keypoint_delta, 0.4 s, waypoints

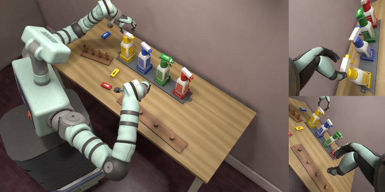R -2 1078 662, 0 100 0, 49 0 87, 40, tips 12 13 105, 20 65 106, 6 66 105. L -88 1140 1114, 0 100 0, -97 0 -26, 45, tips 13 -11 104, 20 -68 105, 6 -68 105. Base. Camera 1385, 0 85 52, 100 0 0

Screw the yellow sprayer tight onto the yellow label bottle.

R500500500498500496503500504t500500500i500500500m500500500 L500514499493500505504501497t500500500i500500500m500501500 B500500500
